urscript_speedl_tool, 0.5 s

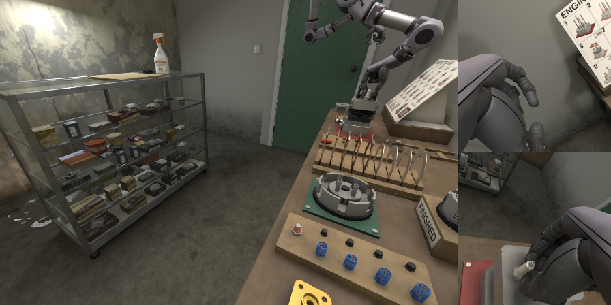R 593 133 829, 1 100 1, -46 0 89, 18, tips 15 30 124, 22 64 126, 5 62 125, -11 40 66, -27 38 59. L 928 -56 1410, 0 100 0, -86 0 51, 10, tips 16 -29 108, 22 -64 110, 5 -44 74, -11 -40 66, -27 -38 59. Base. Camera 1143, 0 46 89, 100 -1 0

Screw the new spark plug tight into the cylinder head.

speedl(in_tool([0.000, 0.000, 0.000, 0.00, 0.00, -0.04]), a=5) # right
rq_move(203) # right
set_thumb([0.000, 0.003, 0.001]) # right
set_index([-0.001, -0.004, 0.001]) # right
set_middle([0.000, 0.000, 0.001]) # right
set_ring([0.000, 0.000, 0.000]) # right
set_little([0.000, 0.000, 0.000]) # right
speedl(in_tool([0.000, 0.000, 0.000, 0.00, 0.00, 0.00]), a=5) # left
rq_move(229) # left
set_thumb([0.000, 0.000, 0.000]) # left
set_index([0.000, 0.000, 0.000]) # left
set_middle([0.000, 0.000, 0.000]) # left
set_ring([0.000, 0.000, 0.000]) # left
set_little([0.000, 0.000, 0.000]) # left
set_base([0.000, 0.000, 0.000])
